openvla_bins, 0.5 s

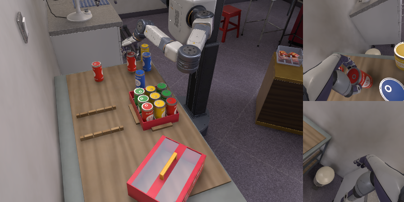R -286 -624 1496, 0 75 66, -94 23 -25, 96, tips 15 -12 123, 21 106 124, 4 106 125, -13 107 122, -28 104 102. L -118 -265 1352, 1 75 66, 90 28 -32, 45, tips 15 -17 124, 24 -76 125, 6 -77 125, -10 -40 61, -21 -39 55. Camera 1649, 0 -75 -66

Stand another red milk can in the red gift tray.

128 128 128 128 128 128 255 128 128 128 128 128 128 128 128 128 128 128 128 128 128 128 158 105 47 128 128 128 79 128 128 128 128 128 128 128 128 128 128 127 126 127 127 126
